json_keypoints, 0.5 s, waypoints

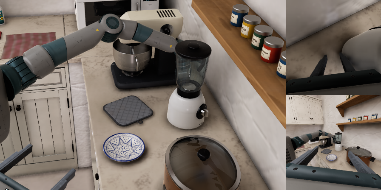R 537 -68 383, -12 99 -11, 98 10 -18, 128. L 503 856 28, 31 -3 -95, 38 -91 15, 53. Camera 1135 -563 1129, -44 69 -58, 83 55 2
{"right": {"points": [551.6, -186.5, 396.0, 464.4, -75.8, 396.0, 609.3, -60.6, 369.7]}, "left": {"points": [465.9, 859.5, 142.2, 516.5, 822.6, 33.5, 489.0, 889.2, 22.6]}}

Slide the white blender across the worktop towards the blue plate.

{"right": {"points": [552.7, -186.7, 395.7, 465.3, -76.1, 395.8, 610.1, -60.6, 369.5]}, "left": {"points": [483.2, 818.1, 144.6, 535.0, 777.2, 37.4, 507.0, 846.7, 24.3]}}
